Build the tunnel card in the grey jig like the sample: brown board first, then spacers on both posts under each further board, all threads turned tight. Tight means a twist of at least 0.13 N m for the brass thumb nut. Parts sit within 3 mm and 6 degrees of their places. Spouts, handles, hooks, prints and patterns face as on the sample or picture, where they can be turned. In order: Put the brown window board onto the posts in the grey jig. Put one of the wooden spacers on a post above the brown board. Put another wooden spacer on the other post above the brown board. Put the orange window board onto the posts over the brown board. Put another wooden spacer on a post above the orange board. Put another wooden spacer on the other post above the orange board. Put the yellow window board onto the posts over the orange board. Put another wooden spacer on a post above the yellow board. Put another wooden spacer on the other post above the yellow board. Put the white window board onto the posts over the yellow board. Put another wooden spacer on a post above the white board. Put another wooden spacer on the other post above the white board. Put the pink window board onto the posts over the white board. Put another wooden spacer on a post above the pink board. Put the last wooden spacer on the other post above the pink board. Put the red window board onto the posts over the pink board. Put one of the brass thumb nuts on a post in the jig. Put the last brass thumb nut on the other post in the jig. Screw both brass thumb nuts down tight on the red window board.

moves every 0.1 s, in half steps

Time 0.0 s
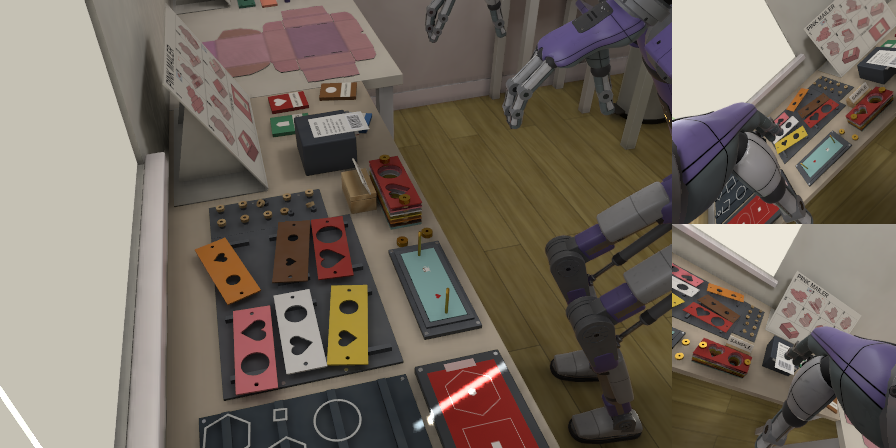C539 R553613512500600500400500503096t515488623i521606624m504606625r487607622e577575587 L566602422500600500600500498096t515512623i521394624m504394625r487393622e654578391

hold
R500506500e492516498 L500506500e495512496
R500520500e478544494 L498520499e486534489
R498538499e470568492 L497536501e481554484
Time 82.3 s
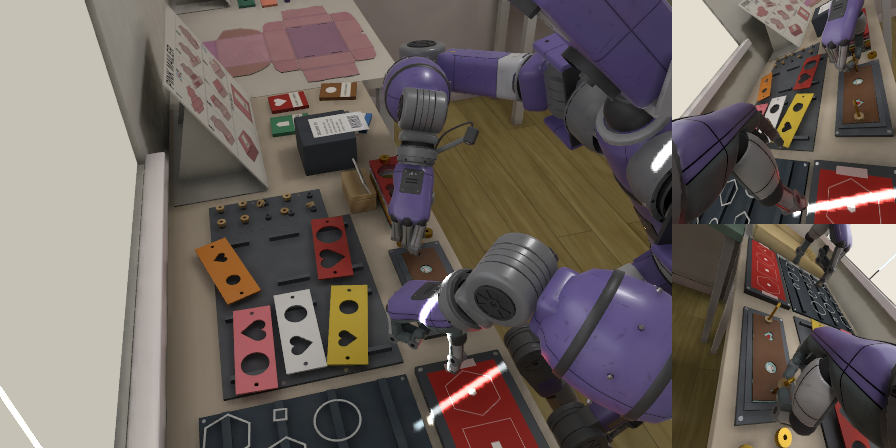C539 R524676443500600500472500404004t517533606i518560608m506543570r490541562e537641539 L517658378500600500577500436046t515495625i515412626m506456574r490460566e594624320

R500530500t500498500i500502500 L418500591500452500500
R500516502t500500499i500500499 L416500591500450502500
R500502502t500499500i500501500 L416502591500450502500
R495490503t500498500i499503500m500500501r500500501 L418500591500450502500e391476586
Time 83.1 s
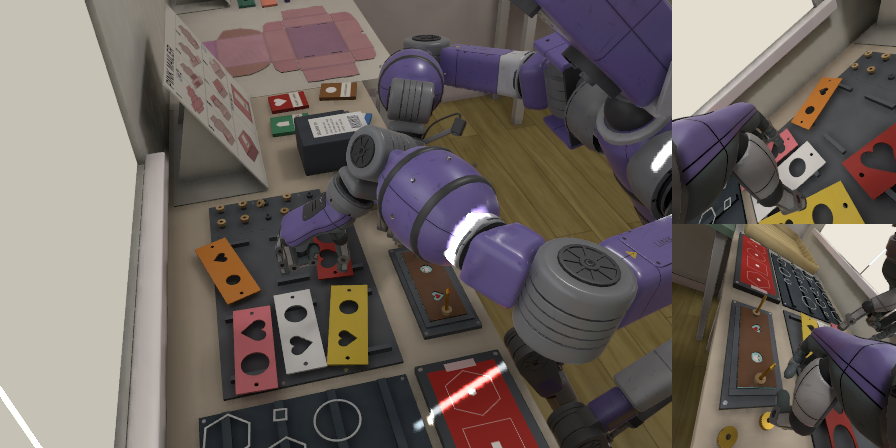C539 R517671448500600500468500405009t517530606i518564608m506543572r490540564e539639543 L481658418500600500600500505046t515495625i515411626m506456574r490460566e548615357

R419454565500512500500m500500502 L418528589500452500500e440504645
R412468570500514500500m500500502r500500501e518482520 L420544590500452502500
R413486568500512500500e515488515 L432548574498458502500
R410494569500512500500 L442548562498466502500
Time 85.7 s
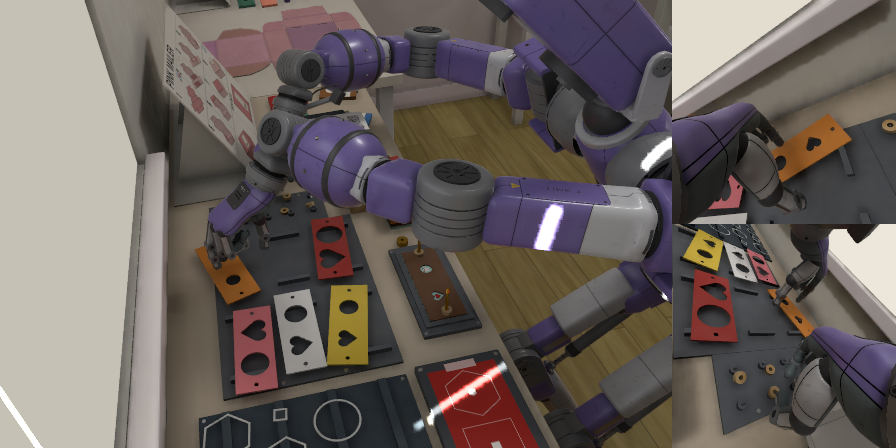C539 R466674489500600500445500417009t517530606i518564608m506543574r490540566e539638549 L450671441500600500587501549046t515495625i515411626m506456574r490460566e529623402

R525500505 B513500500
R524500505 B512500500
R520500504 B510500500
R514500503 B507500500
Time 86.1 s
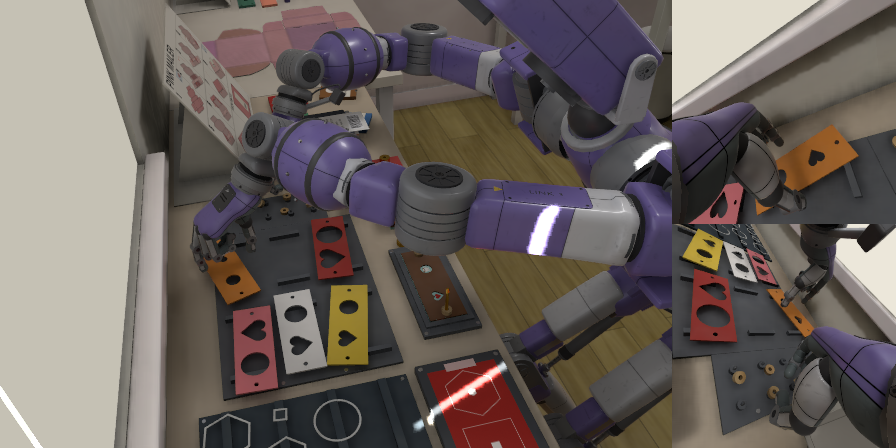C539 R466674489500600500445500417009t517530606i518564608m506543574r490540566e538637551 L445671440500600500587501549046t515495625i515411626m506456574r490460566e524623401

R510500502 B504500500
hold
hold
hold
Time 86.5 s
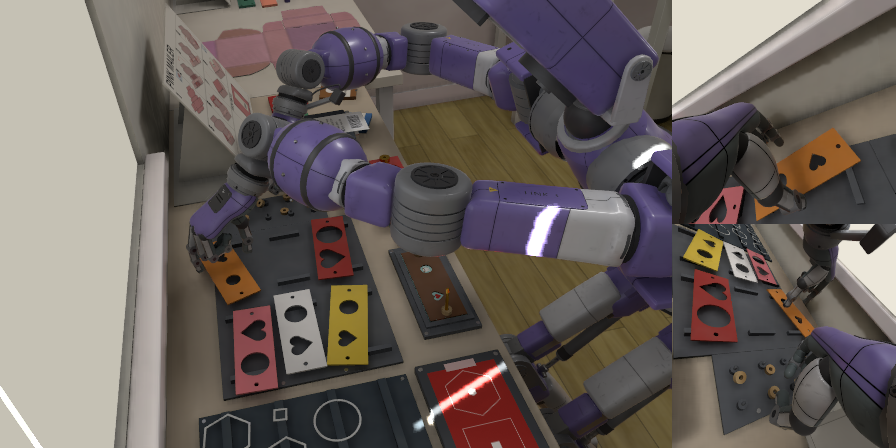C539 R466674489500600500445500417009t517530606i518564608m506543574r490540566e538637551 L444671439500600500587501549046t515495625i515411626m506456574r490460566e523623401

hold
hold
L498504500
L496512499
L498524500e498524502
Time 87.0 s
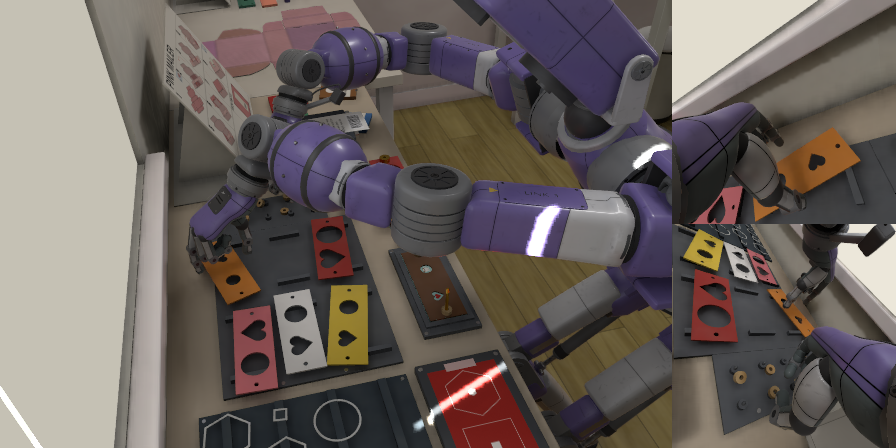C539 R467674489500600500445500417009t517530606i518564608m506543574r490540566e538637551 L444672439500600500587501549046t515495625i515411626m506456574r490460566e523623402

L500530500
L500526500
L500516500t500499500i500501500
L500508500t500497500i500504500
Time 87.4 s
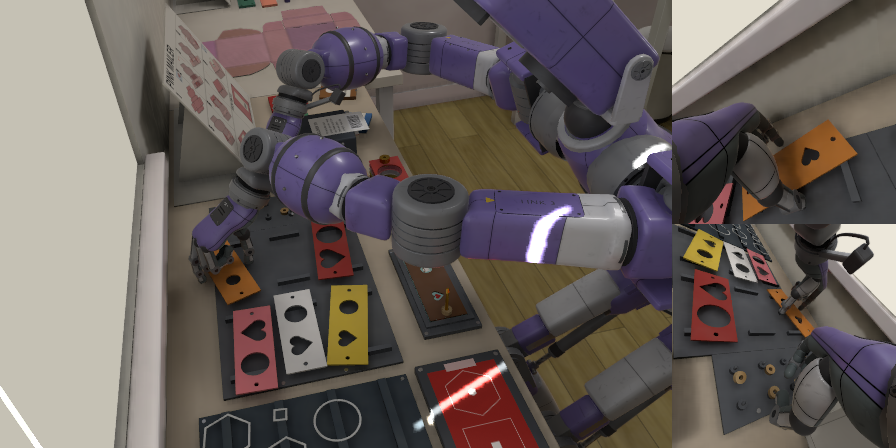C539 R466674489500600500445500417009t517530606i518564608m506543574r490540566e538637551 L443678439500600500587501549046t515495625i515412626m506456574r490460566e523628401

L500504500
Lt500497500i500503500
Lt500497500i500504500
Li500504500
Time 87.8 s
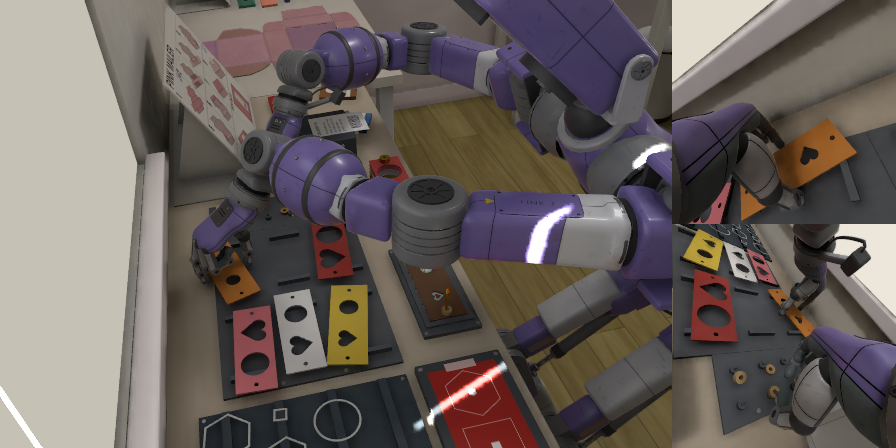C539 R466674489500600500445500417009t517530606i518564608m506543574r490540566e538637551 L443678439499600500587501549040t515491625i515416626m506456574r490460566e523628401

Lt500497500i500504500
Li500504500
Lt500501500i500501500
Lt500498500i500503500m500500499r500500499
Li501503500m500500497r500499498
L500496500t500496500r500500497
